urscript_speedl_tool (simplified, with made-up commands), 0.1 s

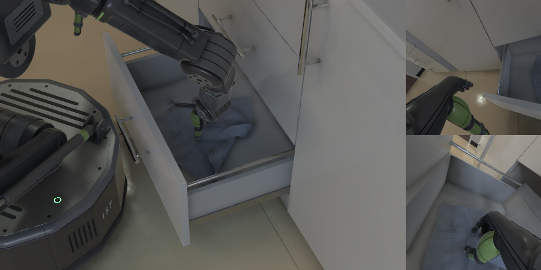R -38 1287 1217, -12 99 -2, -4 1 100, 20, tips 15 22 124, 15 71 125, 7 44 75, -10 40 66, -21 39 60. L -298 1026 1359, 0 100 0, -41 0 -91, 96, tips 15 12 123, 21 -106 124, 4 -106 125, -13 -107 122, -28 -104 102. Camera 1420, -1 73 68, 100 2 0

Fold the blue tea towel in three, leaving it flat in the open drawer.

right: speedl(in_tool([-0.010, -0.001, 0.023, 0.04, -0.10, 0.06]), a=5)
right: rq_move(201)
right: set_thumb([0.000, 0.000, 0.000])
right: set_index([0.000, 0.000, 0.000])
right: set_middle([0.000, 0.000, 0.000])
right: set_ring([0.000, 0.000, 0.000])
right: set_little([0.000, 0.000, 0.000])
left: speedl(in_tool([0.000, 0.000, 0.000, 0.00, 0.00, 0.00]), a=5)
left: rq_move(0)
left: set_thumb([0.000, 0.000, 0.000])
left: set_index([0.000, 0.000, 0.000])
left: set_middle([0.000, 0.000, 0.000])
left: set_ring([0.000, 0.000, 0.000])
left: set_little([0.000, 0.000, 0.000])
